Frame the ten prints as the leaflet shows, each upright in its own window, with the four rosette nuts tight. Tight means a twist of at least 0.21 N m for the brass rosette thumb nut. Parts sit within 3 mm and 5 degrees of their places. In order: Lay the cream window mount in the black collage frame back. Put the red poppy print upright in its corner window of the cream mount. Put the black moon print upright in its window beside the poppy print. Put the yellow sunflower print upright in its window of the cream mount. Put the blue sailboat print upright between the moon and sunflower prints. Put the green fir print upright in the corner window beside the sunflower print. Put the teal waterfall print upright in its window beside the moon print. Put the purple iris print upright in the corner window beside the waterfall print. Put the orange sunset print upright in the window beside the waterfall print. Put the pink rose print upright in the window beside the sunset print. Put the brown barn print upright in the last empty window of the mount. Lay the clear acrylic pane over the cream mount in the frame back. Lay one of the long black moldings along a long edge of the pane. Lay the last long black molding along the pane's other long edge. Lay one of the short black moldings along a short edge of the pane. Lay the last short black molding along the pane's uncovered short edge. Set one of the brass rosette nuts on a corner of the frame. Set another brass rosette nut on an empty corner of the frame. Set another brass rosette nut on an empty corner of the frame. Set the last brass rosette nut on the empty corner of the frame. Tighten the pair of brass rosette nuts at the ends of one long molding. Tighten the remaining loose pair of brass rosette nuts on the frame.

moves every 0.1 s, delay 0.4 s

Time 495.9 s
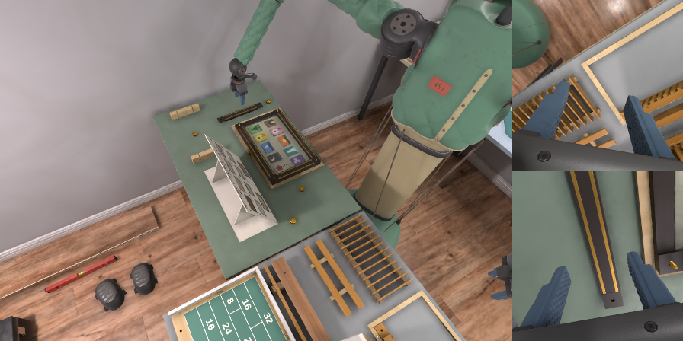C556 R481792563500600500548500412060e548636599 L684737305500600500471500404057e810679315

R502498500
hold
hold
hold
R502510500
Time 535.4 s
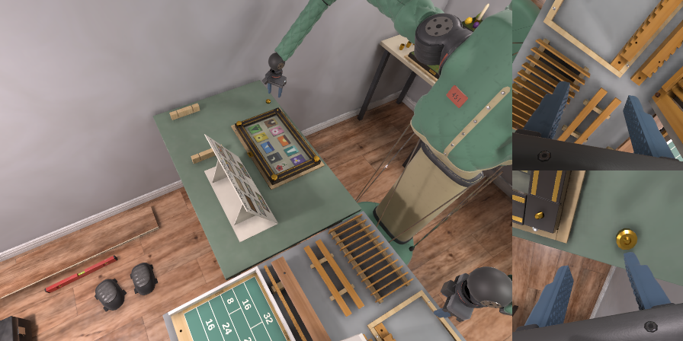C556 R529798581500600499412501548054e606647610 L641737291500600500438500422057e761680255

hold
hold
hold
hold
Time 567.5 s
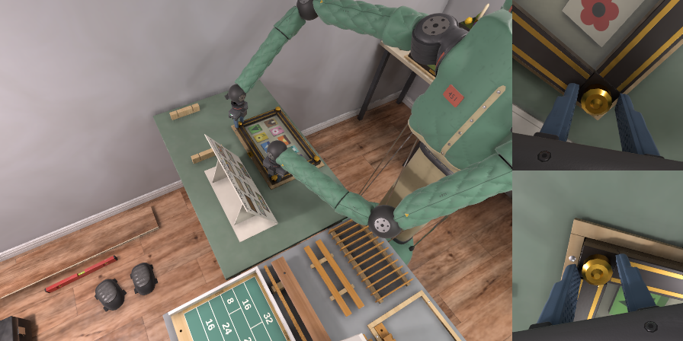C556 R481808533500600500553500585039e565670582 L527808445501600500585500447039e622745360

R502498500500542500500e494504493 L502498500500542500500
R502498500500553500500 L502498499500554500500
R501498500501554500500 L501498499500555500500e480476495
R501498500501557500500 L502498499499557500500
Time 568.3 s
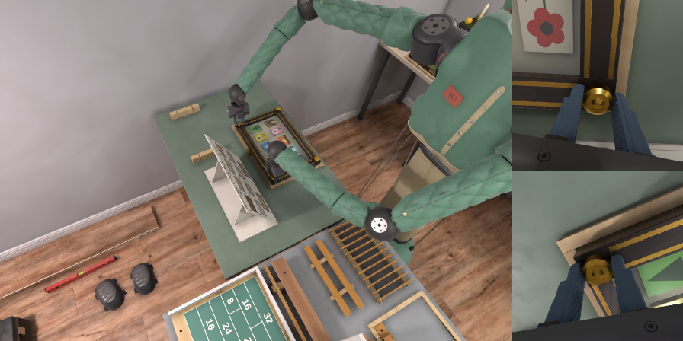C556 R481808533500600500598500521029e565670582 L527808445500600500521500402029e616738355

R501498500500555500500 L502498499500556500500e484479504
R501498500500555500500 L502498499499556500500
R501498500500556500500e493504492 L501498499499556500500
R501498500500556500500 L501498499500555500500
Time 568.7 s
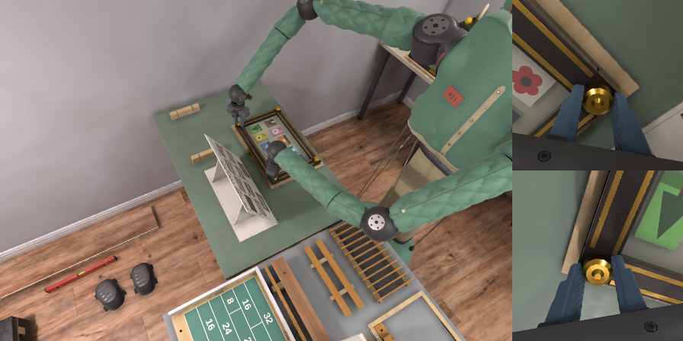C556 R481808533500600500582500442029e566670582 L527808445500600501443500418029e610729351

R501498500500556500500 L501498499500557501500
R501498500500556500500 L501498499500557501500e488482507
R501498500500557500500 L501498499500557501500
R501498500500556500500e493504492 L501498499500556501500
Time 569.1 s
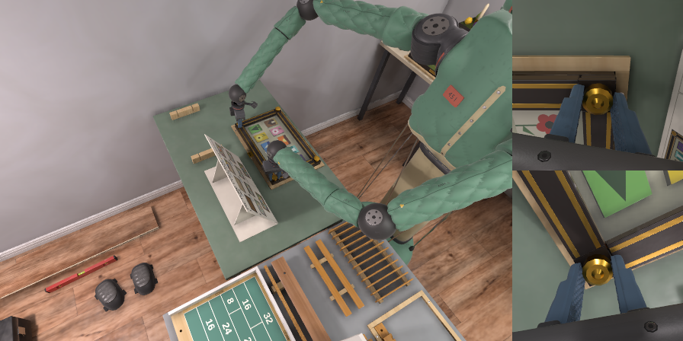C556 R481808532500600500515500401029e566670582 L527808445500600500401500485029e605721350

R501498500500556500500 L501498499500556501500
R501498500500556500500 L501498499500556501500
R501498500500556500500 L501498499500556501500e491486509
R501498501500555500500 L501498499500555501500
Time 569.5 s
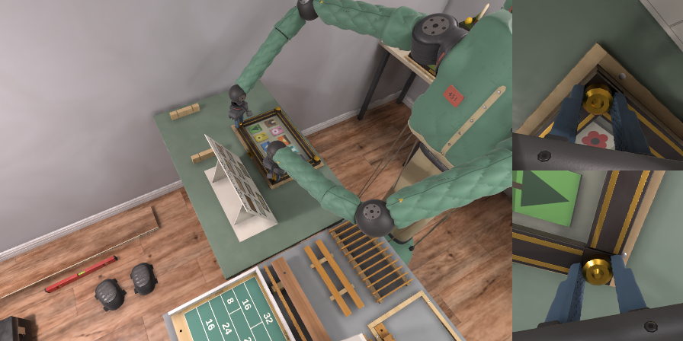C556 R481808532500600500438500422029e566670582 L527808445501600501421500562029e601714349

R501498501500551500510e493504492 L501498499500552501510
R502498501500516500500 L501498499500516501500
R501498500500473500500 L501498499500473500500
R502498499500449500500 L502498500500449500500e505515507
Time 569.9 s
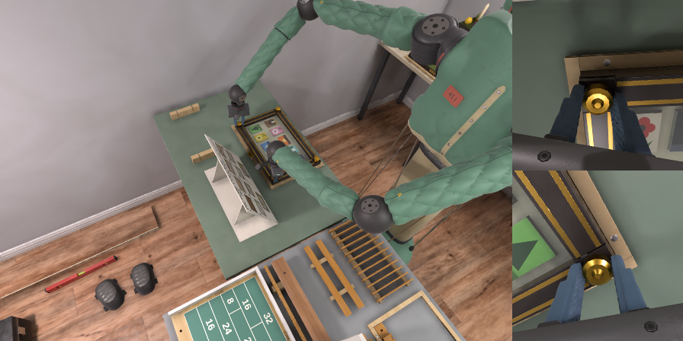C556 R481808532500600500400500501029e566671582 L527808445501600500500500600029e597706349

R502497499500444500500 L502498500500445501500
R502497500501445500500e492504491 L502498500500445501500
R502497500501444500500 L502499499500443500500
R501497499500444500500 L501498499500444500500e506516510
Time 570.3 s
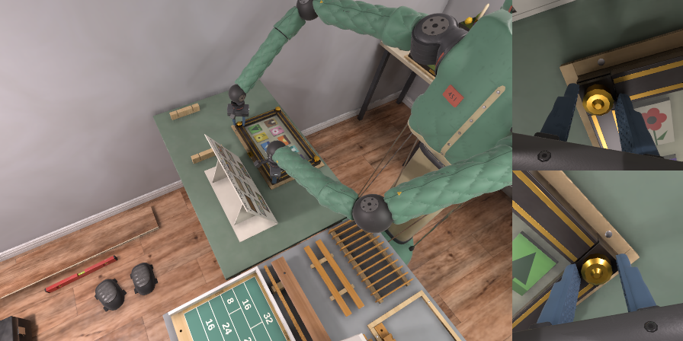C556 R481809533500600500401500483039e566670582 L527808445501600500483500598039e597707349

R502499500500444500500 L502499500500445500500
R501498500500445500500 L501498500500445500500
R502498500500445500500e492504491 L502499500500444500500e507518512
R502498499500445500500 L501499499500445500500
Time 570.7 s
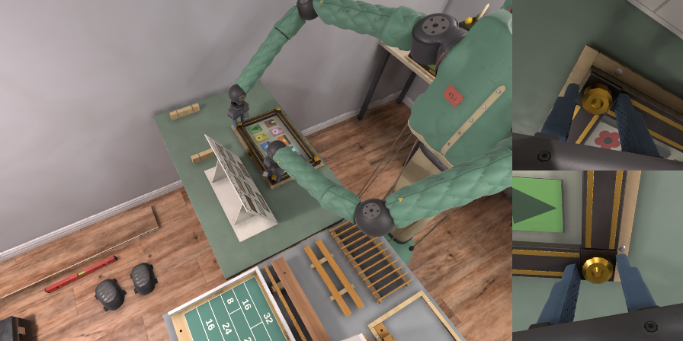C556 R481808533500600500436500423039e566670582 L527808445500600500422500563039e600712349

R501497499500444500500 L501499500500445500500
R502498499500444500500 L501499499500445500500e508518514
R501498500500444500500 L502498500499444500500
R502498500500445500500 L502498500500444500500
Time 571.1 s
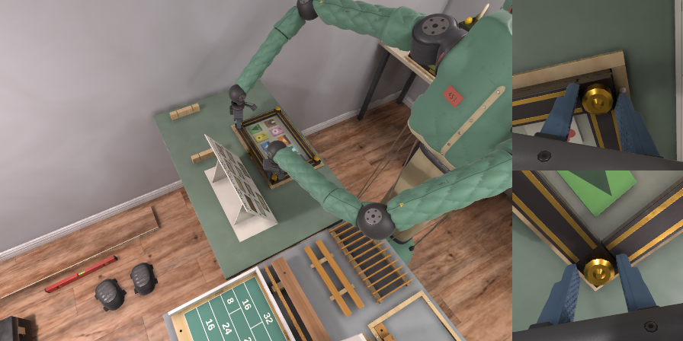C556 R481808533500600500512500401039e566670582 L527808445500600500401500487039e604719349

R502498500500444500500e492505492 L502499500500444500500e510519516
R501498499500445501500 L502499500500445500500
R501497499500444501500 L501498500500445501500
R502498500500445500500 L502499500499445501500e510518518
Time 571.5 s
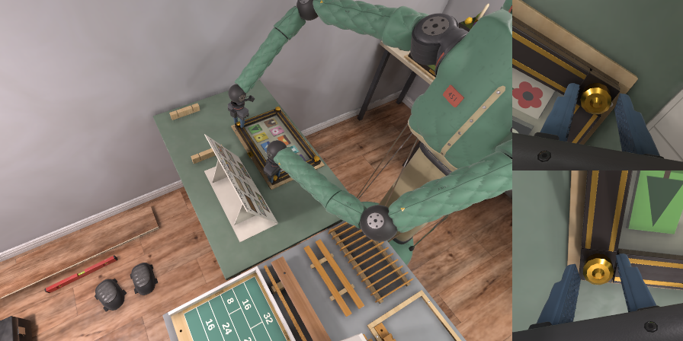C556 R481808533500600500581500441039e566670582 L527808445500600500441500419039e608726350

R502498500500445500500e493505492 L501498500499444500500
R501498499500445500500 L501498500500445500500
R501498499500450500480 L501499499500451500480
R502498499500485500500 L502500499500486501500
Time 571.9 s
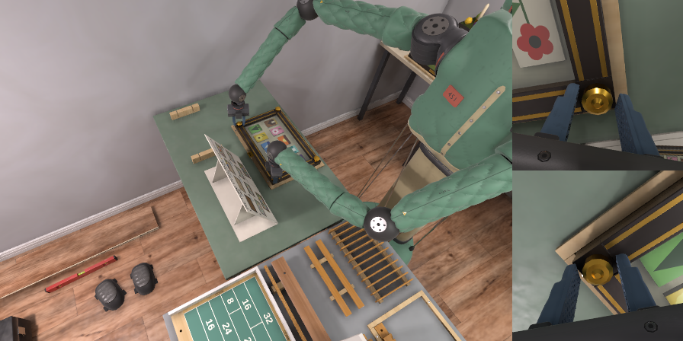C556 R481808533500600500598500519039e566670582 L527808445500600500519500402039e614736354

R502498500500528501500e493504492 L502498499500528501500e487486499
R501498500501551501500 L501497499500551501500
R501498500501555500500 L501498499500555500500
R501498500500556500500 L501498499500557500500e480476497
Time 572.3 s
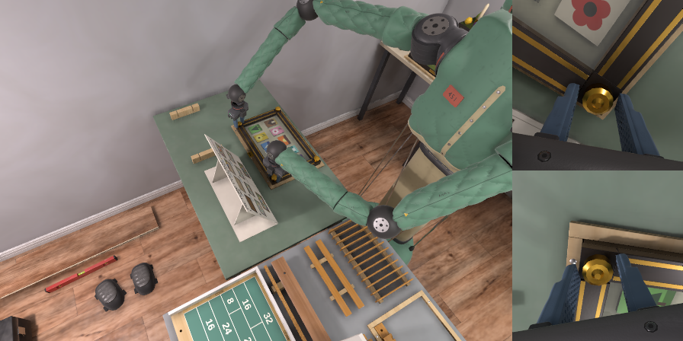C556 R481808533501600500561500579039e566670582 L527809445501600500579499439039e621744359

R501498500500555500500 L501498499500556500500
R501498500500556500500e494504493 L501498499500557500500
R501498500500557500500 L501498499500557501500
R501498500500556500500 L501497499500557501500e483478501
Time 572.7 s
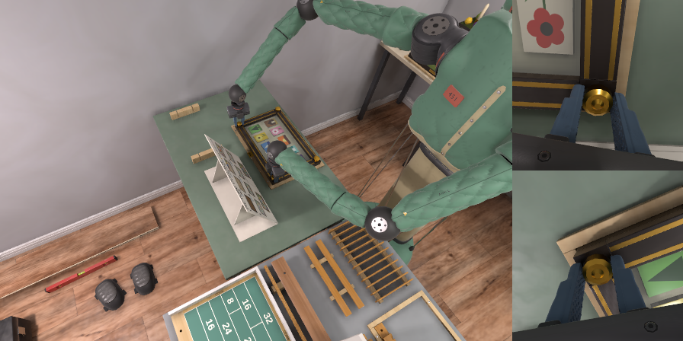C556 R481808533500600500598500521028e566670582 L527809445500600500522500402029e616738355

R501498500500557500500 L501497499500558500500
R501498500500555500500e493504492 L501497500499556500500
R501498500500556500500 L501498500500556500500
R501498500500556500500 L501498500500557501500e486480507
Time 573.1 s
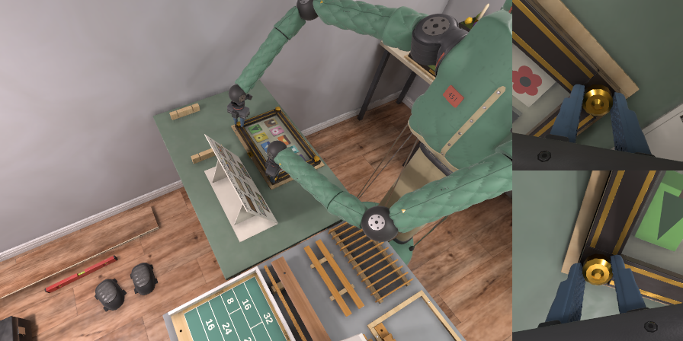C556 R481808533500600500582500442028e566670582 L527809445500600501443500418029e610730351

R501498500500555500500 L501497500500555501500
R501498500500556500500 L501497500500556501500
R501498500500555500500 L502497500500555501500
R501498500500557500500e493504492 L502497500500557500500e490485508
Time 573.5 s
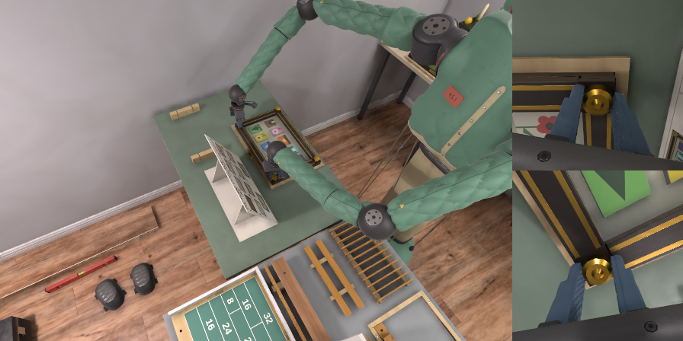C556 R481808532500600500514500401028e565670582 L527809445500600500401500485029e605721350

R501498500500557500500 L502497500500556500500
R501498500500556500500 L502497500500556500500e490485510
R501498500500555500500 L502497500500556500500
R501498500501555500500 L502497500500555500500
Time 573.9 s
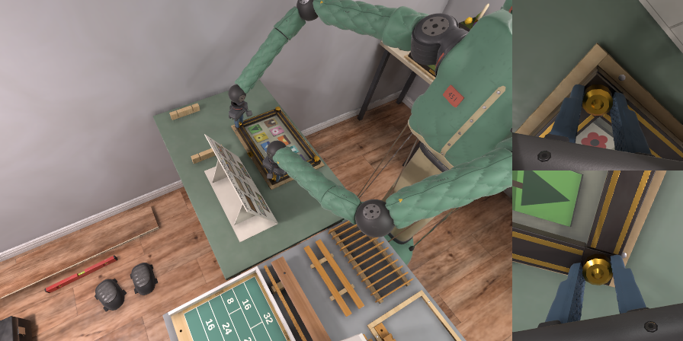C556 R481808532500600500438500421028e566671582 L527809445500600500421500562029e601714349

R501498500501555500500e493505492 L502497499500554500500e494491510
R501498500500536500500 L502497499501536500500
R501498500500515500500 L502497499501515500500
hold
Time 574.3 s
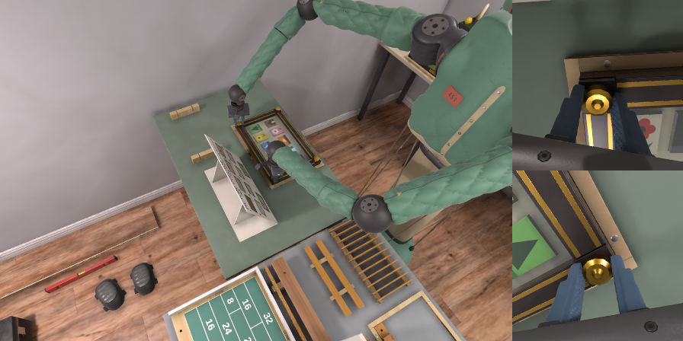C556 R481808532500600500400500491028e566670582 L527809445500600500491500600029e597707350

L502497499500500500500
R502498499
hold
hold
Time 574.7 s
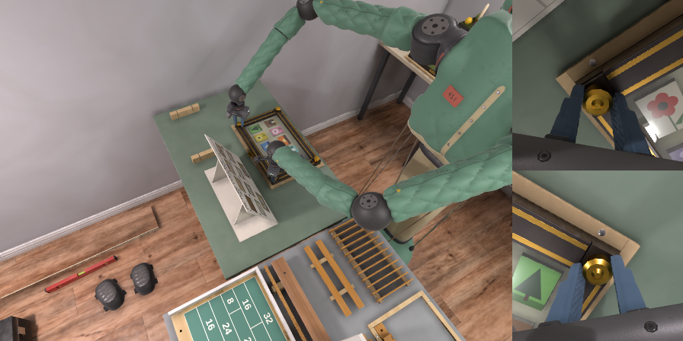C556 R481808532500600500406500533028e566670582 L527809445500600500533500594029e595704350

hold
R502498500500477500511 L502497499500477500510
R502498500500454500500 L502497499500454500500
R502498500500445500500 L502497499500445500500e505515508
R501498500500445500500 L502497499500444500500
R501497500500445500500e492505491 L502497499500444500500
R502498500500444500500 L502498499500443500500
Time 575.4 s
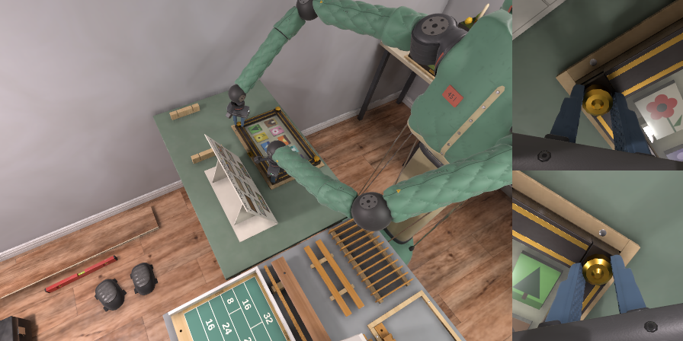C556 R481808532500600500402500521028e566670582 L527809445500600500521500598029e596705350

R501498500500445500500 L501499499500444500500e507517510
R502499500500445500500 L501500500500444500500
R501498499500444500500 L500499500500444500500
R501498500500444500500e493504492 L502499500500444500500e508518511
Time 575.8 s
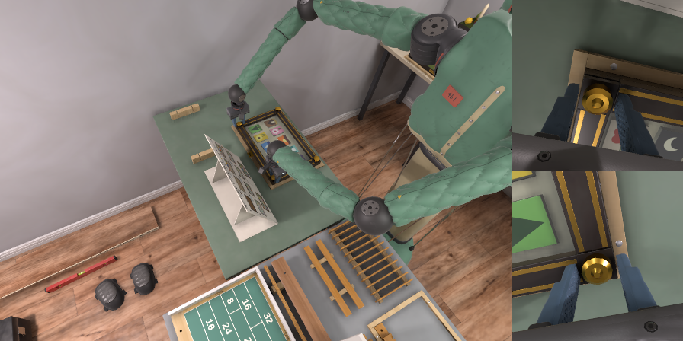C556 R481808533500600500417500444039e566670582 L527808445500600500444500583039e599710349

R502498500500444500500 L502498499500445500500
R501497499500444501500 L502498499500444500500
R502498499500444500500 L501499499500444500500e508519513
R502497500500444500500e491505491 L501498500499445500500
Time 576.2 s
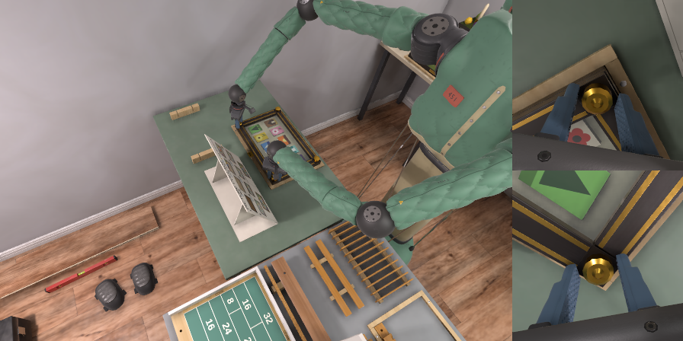C556 R481808533500600500484500401039e566671582 L527809445500600500401500516039e603717349

R502498500500444500500 L501498500499444500500
R501498499500444500500 L502498500500444501500
R502499499500444500500 L502499500500443501500
R502497499500444500500 L502499500500444500500e510518518
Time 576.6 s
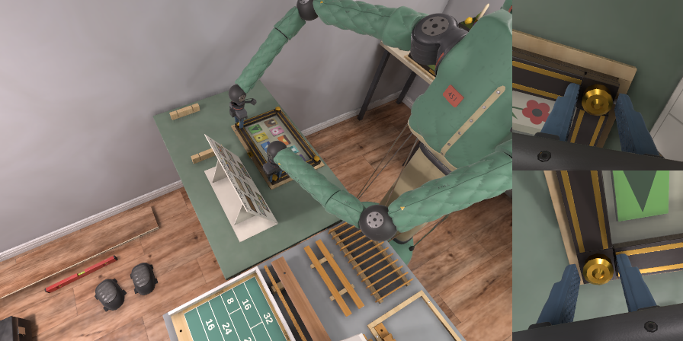C556 R481808533500600500561500420039e566671582 L527809445500600500421501439039e607725350

R501497500500445501500 L502499500500445500500
R501498500500450501500e491504491 L501498500500451500500
R502498500500472500500 L501499500500472500500
R501497499500491500500
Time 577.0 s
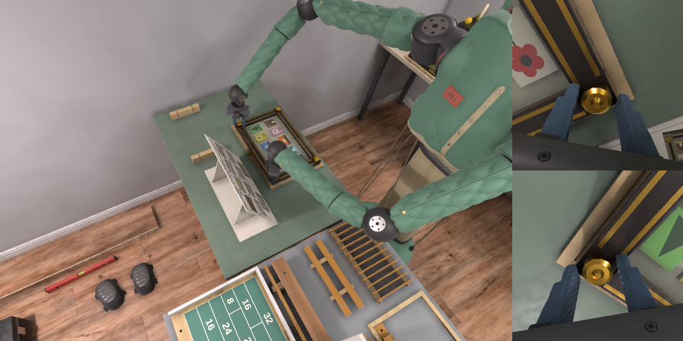C556 R481809532500600500600500490039e566671582 L527808445500600500491500400039e613734353

hold
hold
L502498499
hold
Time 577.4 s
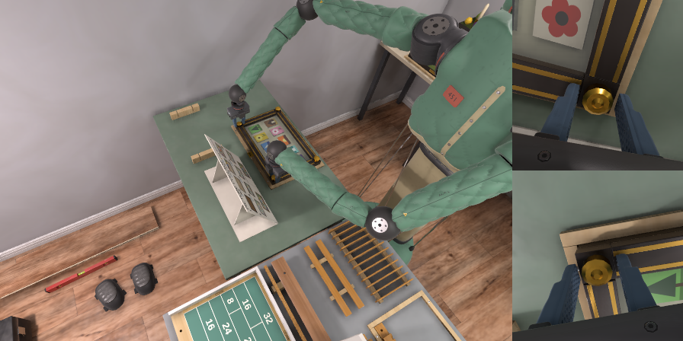C556 R481808533500600500585500552039e565670582 L527809445501600500552500415039e618740357

R502497499
hold
hold
R501498500500522500480 L501498500500522500480
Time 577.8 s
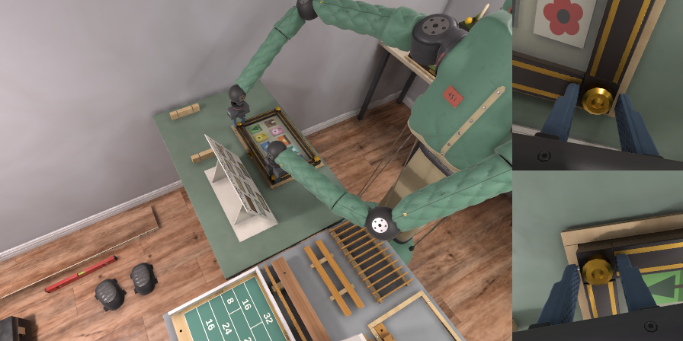C556 R481808533500600500585500553039e565670582 L527809445500600500553500415039e618740357

R501498500500545500500 L501498500500545500500e483479499
R502498499500555500500 L501498499500555501500
R502498499500556500500 L501498499500556501500
R502498499500555500500 L501498499500555500500e483478501
R502498499500557500500 L501498499500556500500
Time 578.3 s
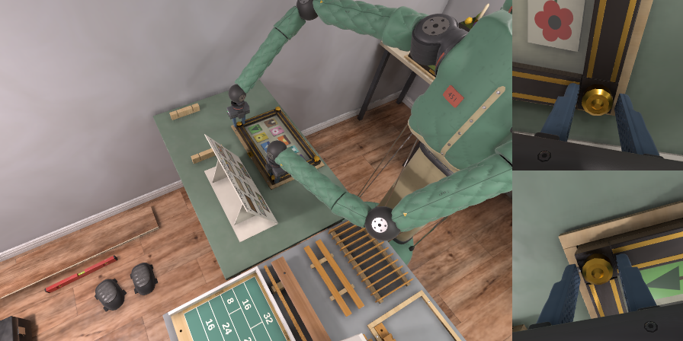C556 R481808533500600500594500534039e565670582 L527809445500600500535500406039e617739356

R502498499500550500500e493504492 L501498499500550500500
R502498499500498500500 L502498500500498500500
hold
R502498500
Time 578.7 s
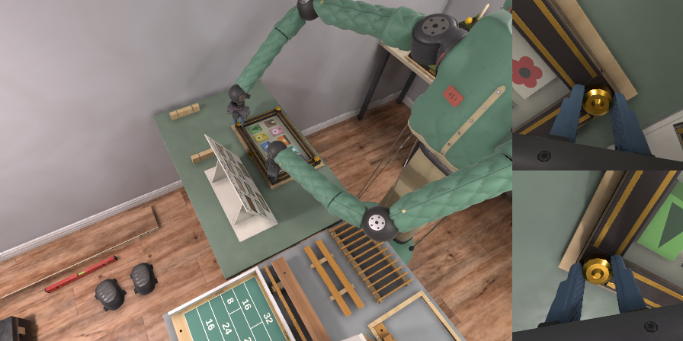C556 R481808532500600500589500455029e566670582 L527809445500600500455500411029e611730352

hold
hold
L501498500500522500500
L501498500500545500500e486482505
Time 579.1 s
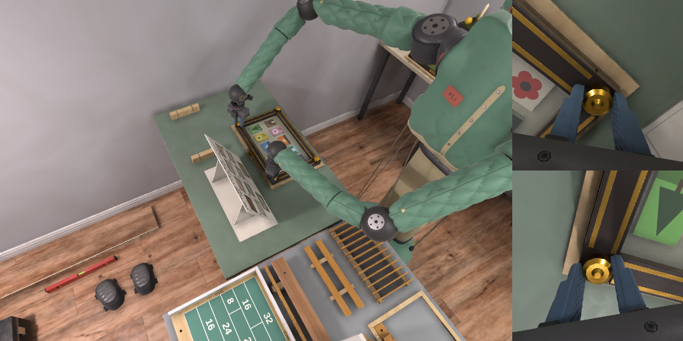C556 R481808532500600500585500447028e566670582 L527809445500600500447500415028e610729351

L501497500500556500500
R501498499500500500500 L501498500500498500500
hold
L502498499
R502498500
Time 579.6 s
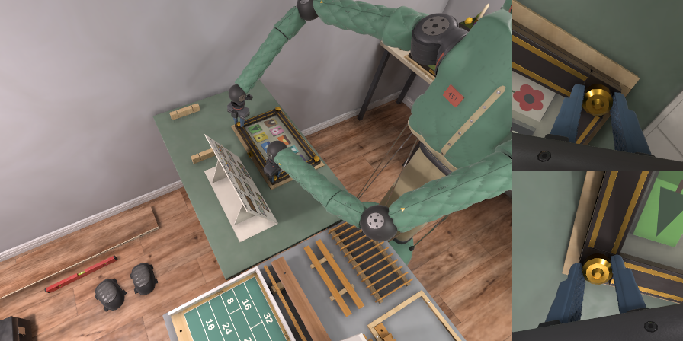C556 R481808532500600500585500447028e566670582 L527809445500600500424501435028e608725350

hold
R502498500500501500500
R501498500500516500500 L503498499500515500500
R501499500500538500500 L503498499500537500500
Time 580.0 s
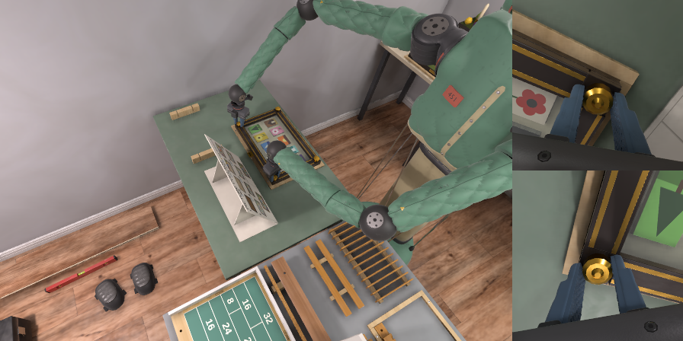C556 R481808532500600500585500447028e566670582 L527809445500600500425501434028e608726350

R501499499500553500500 L502498499500552500500e487481506
R501499499500557500500 L502498500500557500500
R502499500500557500500e493505492 L502498500500557501500
R502499500500558500500 L502497499500557501500
R502498499500551500500 L502497499500552500500e489485508
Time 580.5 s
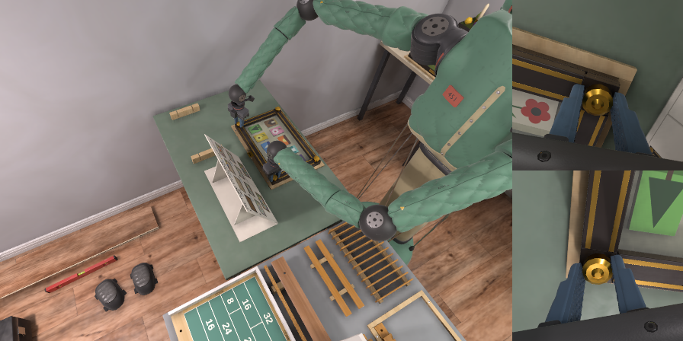C556 R481808532500600500562500421029e566671582 L527809445500600500407500463030e605721349

R502498499500531500500 L502497500500532500500
R502498499500512500500
L502498499500502500500
hold
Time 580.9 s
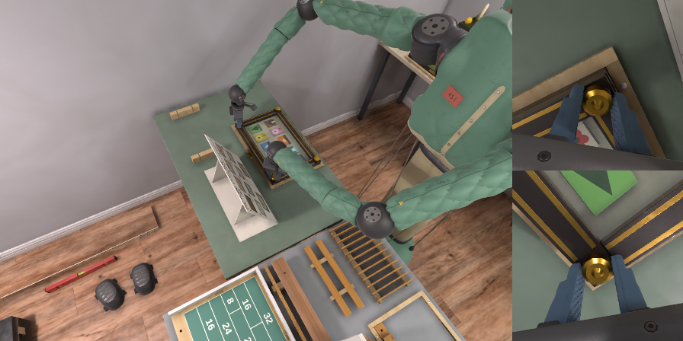C556 R481809532500600500495500400029e566671582 L527809445500600500405500532030e602716349

R502498499500501500513 L502498499500500500513
hold
hold
hold
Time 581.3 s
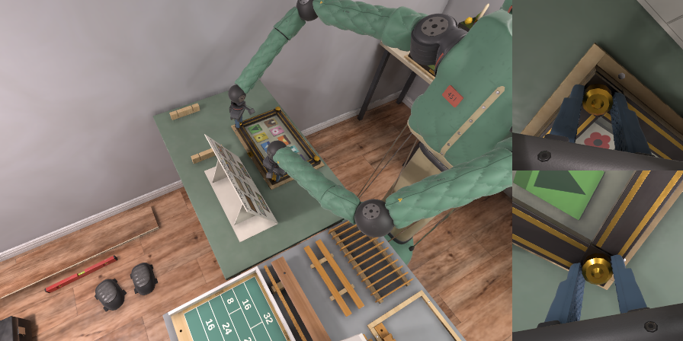C556 R481809533500600500468500405029e566671582 L527809445500600500418500558029e600713349

R501496500 L501496499
R501488500 L501488499
R503480501500497500500 L504480501500497500500
R511474505500485500500 L514474506500485500500
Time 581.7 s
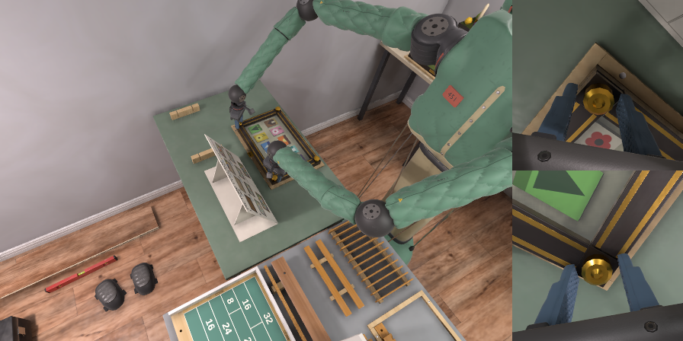C556 R481809532500600500468500405042e566671582 L527809445500600500418500558042e600713349

R520473510500472500504 L527474513500472500504
R528478513500461500500 L537478518500461500500e506511501
R531486515500455500500 L542486521500455500500e509518505
R532492515500453500500 L542491521500453500500e512524508
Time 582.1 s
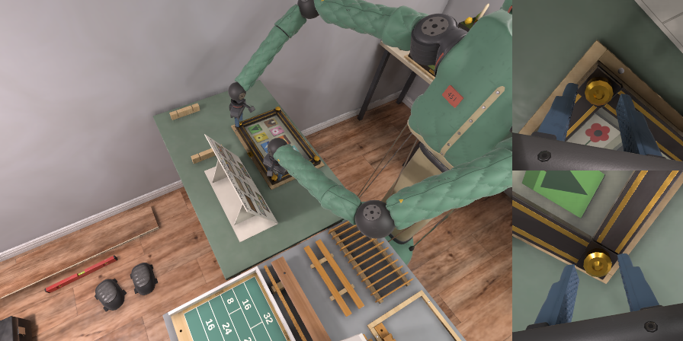C556 R481804533500600500471500404042e567669584 L528803446500600500416500555042e600711347

R531494515500453500500 L542494521500452500500e515529511
R531495516500452500500 L542497520500452500500e518533513
R533495516500450500500 L544500522500450499500e521537516
R534497516500450500500 L544503522500451499500
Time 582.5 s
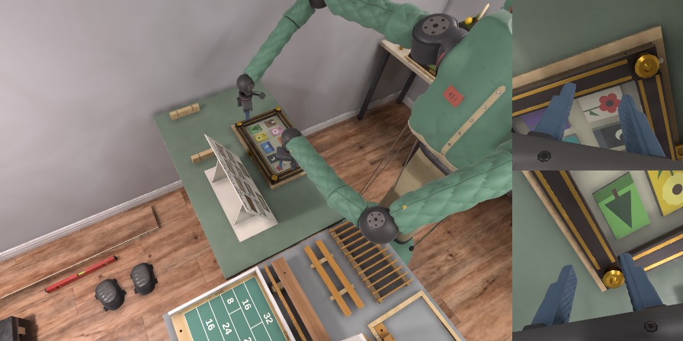C556 R493796539500600500529500404046e576663592 L543796453500600500400500499046e603715344

R535498516500449500500 L545505522500450500500
R534500516500450499500 L544507521500451500500
R533502516500450500500 L541509520500454500500
R533504516500450500500 L532511515500465500500e526530521
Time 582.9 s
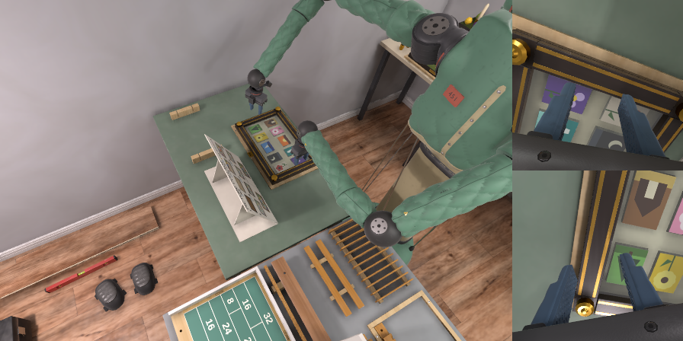C556 R506795545499600500585500447046e586658600 L561795463500600500425500434046e611729346

R533505516500449500500 L521512510500477500500e517519516
R532506515500451500500 L509507504500489500500
R531507515500453500500e510498505 Le501503508
R524509511500465500500
